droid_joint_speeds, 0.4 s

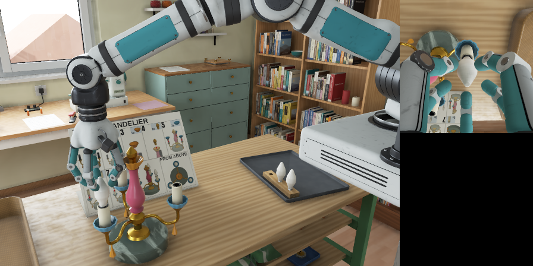R joints -62 56 60 0 63 24, 385 619 265, 0 0 -100, 79 61 0, 46, tips 0 -31 146, 30 -10 146, 18 25 147, -18 25 146, -29 -9 147. Torso joints 850. Base. Camera -332 748 628, 82 -46 -34, -49 -87 -1

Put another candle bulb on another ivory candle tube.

[0.09, -0.56, 0.64, 0.00, -0.08, -0.27, 0.71, 0.000, 0.000, 0.000, 0.000, 0.000, 0.000, 0.000, 0.000, 0.000, 0.000, 0.000, 0.000, 0.000, 0.000, 0.000, 0.000, 0.000, 0.000, 0.000]
